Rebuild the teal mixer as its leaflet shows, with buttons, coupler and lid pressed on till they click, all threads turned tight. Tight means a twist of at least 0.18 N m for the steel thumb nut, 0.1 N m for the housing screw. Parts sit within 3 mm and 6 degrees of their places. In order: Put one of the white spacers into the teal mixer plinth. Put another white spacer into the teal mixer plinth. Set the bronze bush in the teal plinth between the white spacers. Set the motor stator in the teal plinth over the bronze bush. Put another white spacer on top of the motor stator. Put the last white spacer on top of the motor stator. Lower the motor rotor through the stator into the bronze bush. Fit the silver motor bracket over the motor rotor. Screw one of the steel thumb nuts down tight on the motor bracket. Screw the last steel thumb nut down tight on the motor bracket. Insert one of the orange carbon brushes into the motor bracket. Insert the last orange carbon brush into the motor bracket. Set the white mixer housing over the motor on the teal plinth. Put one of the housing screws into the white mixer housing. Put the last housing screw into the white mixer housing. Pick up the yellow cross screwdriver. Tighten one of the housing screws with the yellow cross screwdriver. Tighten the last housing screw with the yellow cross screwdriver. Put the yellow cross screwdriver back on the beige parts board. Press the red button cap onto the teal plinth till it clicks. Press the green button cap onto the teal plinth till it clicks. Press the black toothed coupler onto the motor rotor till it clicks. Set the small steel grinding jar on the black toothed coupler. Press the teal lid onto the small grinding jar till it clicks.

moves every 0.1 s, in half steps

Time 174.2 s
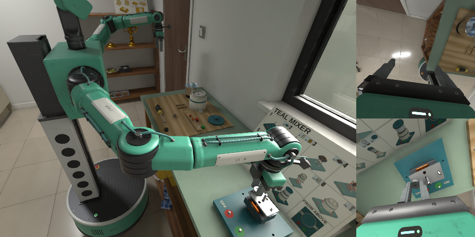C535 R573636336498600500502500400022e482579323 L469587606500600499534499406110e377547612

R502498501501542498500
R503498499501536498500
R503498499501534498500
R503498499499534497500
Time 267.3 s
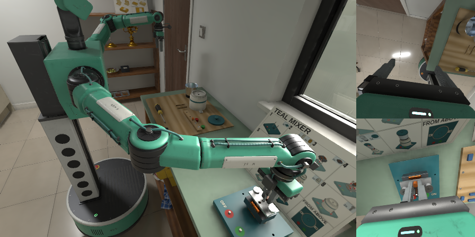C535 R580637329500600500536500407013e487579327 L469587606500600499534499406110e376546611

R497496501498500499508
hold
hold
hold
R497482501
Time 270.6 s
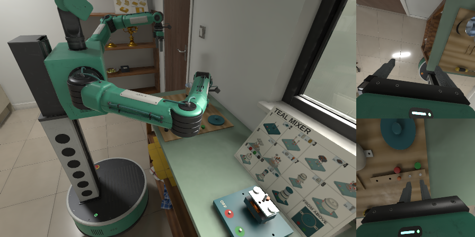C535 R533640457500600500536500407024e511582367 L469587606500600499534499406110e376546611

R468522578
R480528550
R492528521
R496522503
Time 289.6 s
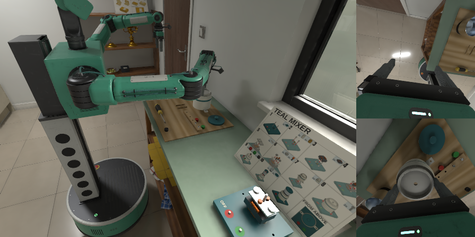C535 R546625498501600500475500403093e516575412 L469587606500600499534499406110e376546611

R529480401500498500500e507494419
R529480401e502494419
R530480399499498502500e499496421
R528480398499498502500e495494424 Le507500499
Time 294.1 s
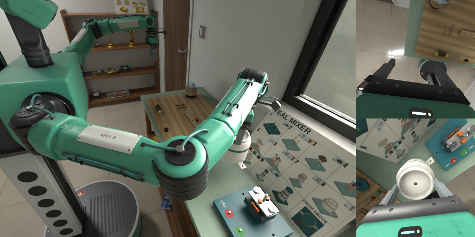C535 R562608376500600500481500402093e506570304 L463587548500600499535499406110e371546552

R520454419500498500500
R528458402
R530460399500498500500e480482463
R529462401
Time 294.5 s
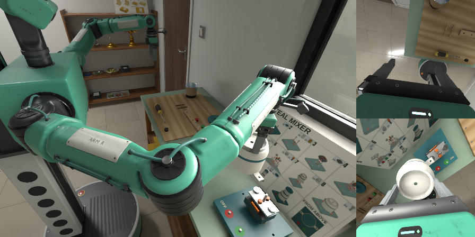C535 R568599355500600500482500402093e502567295 L464587548500600499535499406110e371546552

R527462400498498499500
R527462400
R527470404500498500500
R523496418
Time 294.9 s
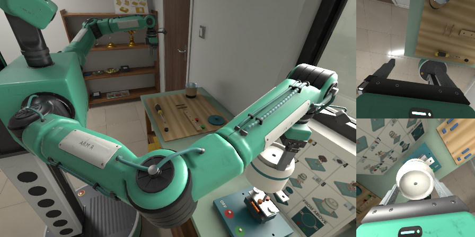C535 R575593334499600500484500401093e498565289 L463587548500600499535499406110e371546553

R517524439e490506484
R510536467
R502532487
R498518499
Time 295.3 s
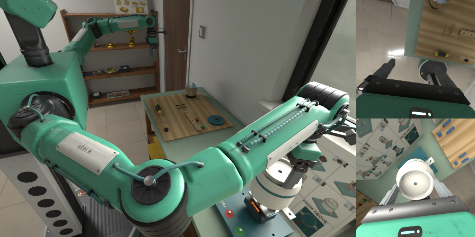C535 R577601327499600499484499401093e497567286 L464587548500600499535499406110e371546553

hold
hold
R496496500
hold
hold
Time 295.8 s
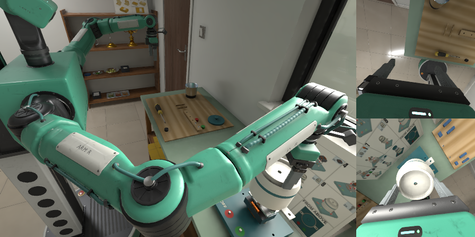C535 R577601328499600499484499401093e496567286 L463587548500600499535499406110e371546553

hold
hold
R497498501
hold
R497496501
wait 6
R496512500500498500500
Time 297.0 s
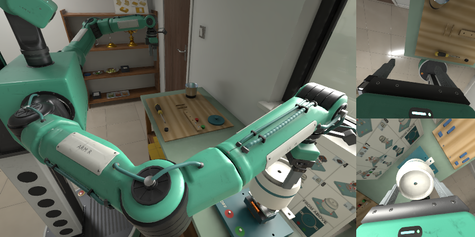C535 R577601328500600499484499401093e497567286 L463587548500600499535499406110e371546553

R496530500501496498500
R496544498
R499552497
R498554499
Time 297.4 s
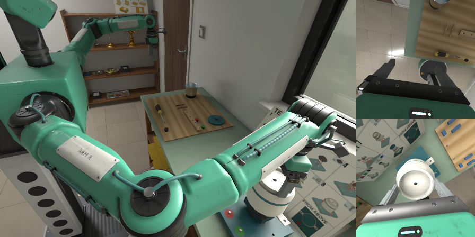C535 R577612328500600500485500401093e496571284 L463587548500600499535499406110e371546553

R497554501
R496554498
R496550498e501512503
R498538499
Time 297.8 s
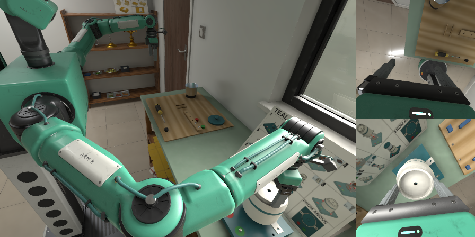C535 R577624328500600500486500401093e495575283 L463587548500600499535499406110e371546552

R498524499
hold
R498500499
hold
hold
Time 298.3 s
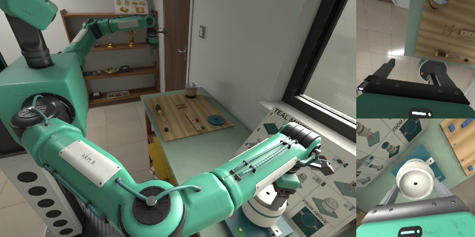C535 R577626328500600500486500401093e495576283 L464587548500600499535499406110e371546552

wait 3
R496498500
R495502502
R495506502
R497506501
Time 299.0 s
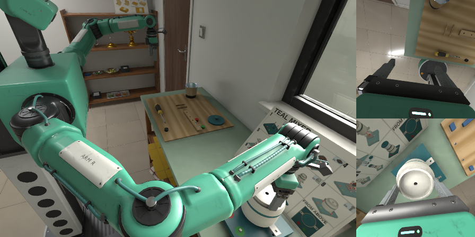C535 R576627328500600500486500401093e495577282 L463587548500600499535499406110e371547552

R498508499
R498508499
R498508499
R498508499
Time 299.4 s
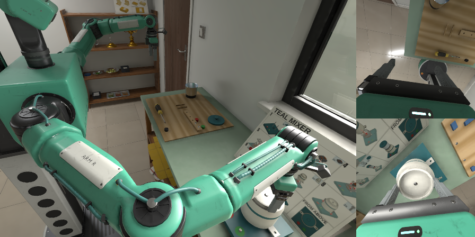C535 R576630328500600500486500401093e495578282 L464587548500600499535499406110e371547552

R497508501
R497508501
R498504499
hold
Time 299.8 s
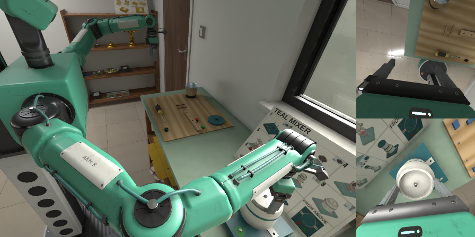C535 R576632328500600500486500401093e495578282 L464587548500600499535499406110e371547552

hold
R496498500
R496500500
R498500499
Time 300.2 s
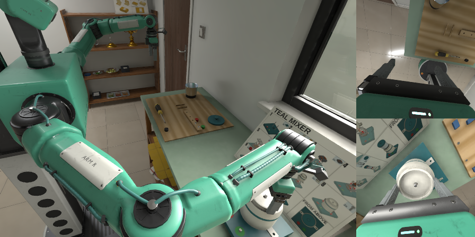C535 R576632328500600500486500401093e495579282 L463587548500600499535499406110e371546552

hold
hold
R498500499500500500516
hold
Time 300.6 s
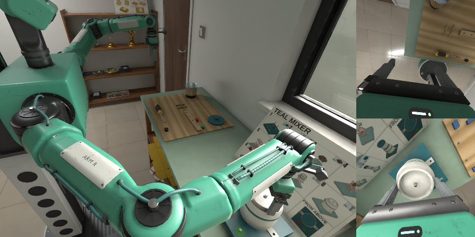C535 R576632328500600499486499401108e495579283 L463587548500600499535499406110e371546552

hold
hold
R497494501
R496474503
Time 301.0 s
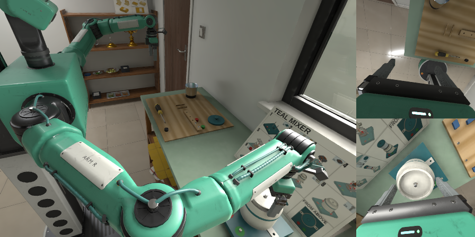C535 R576632328500600499485499401109e495579283 L463587548500600499535499406110e371546552

R494454508501498498495
R487444531499490497500
R479448556500480496492
R473474581501472494500e514488521
